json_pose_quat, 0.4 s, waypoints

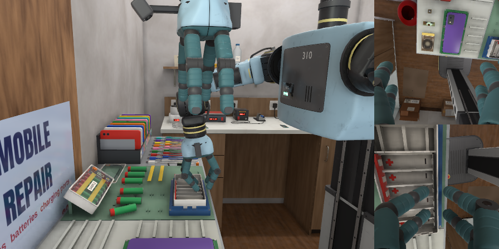R 341 -54 52, -15 1 -99, -98 9 15, 18, tips 19 -17 131, 19 17 131, -19 17 131, -19 -17 131. L 402 251 314, 0 0 -100, 0 -100 0, 112, tips 19 66 131, 19 -66 131, -19 -66 131, -19 66 131. Base. Camera 467 617 351, -12 -97 -20, -99 12 1
{"right": {"position": [0.341, -0.054, 0.052], "rotation": [0.055, 0.672, -0.737, -0.054], "gripper": 0.018, "thumb": [0.019, -0.017, 0.131], "index": [0.019, 0.017, 0.131], "middle": [-0.019, 0.017, 0.131], "ring": [-0.019, -0.017, 0.131]}, "left": {"position": [0.402, 0.251, 0.314], "rotation": [0.000, -1.000, 0.000, 0.001], "gripper": 0.112, "thumb": [0.019, 0.066, 0.131], "index": [0.019, -0.066, 0.131], "middle": [-0.019, -0.066, 0.131], "ring": [-0.019, 0.066, 0.131]}, "base": [0.000, 0.000, 0.000]}

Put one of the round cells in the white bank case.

{"right": {"position": [0.389, -0.043, 0.061], "rotation": [0.045, 0.825, -0.562, -0.046], "gripper": 0.027, "thumb": [0.019, -0.021, 0.131], "index": [0.019, 0.021, 0.131], "middle": [-0.019, 0.021, 0.131], "ring": [-0.019, -0.022, 0.131]}}
